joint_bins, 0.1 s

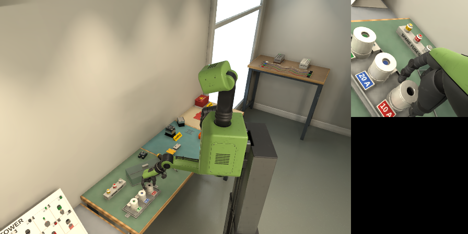R joints -16 4 116 -63 7, 396 -182 58, 0 0 -100, 100 -8 0, 14, tips -5 25 124, 35 66 125, 6 44 69, -10 42 61. Torso joints 874. Base. Camera 173 890 1219, 6 -84 -53, -100 -8 2

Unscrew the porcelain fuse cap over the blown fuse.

128 128 128 128 128 68 134 125 128 122 131 128 128 128 128 128 128 128 128 128 128 128
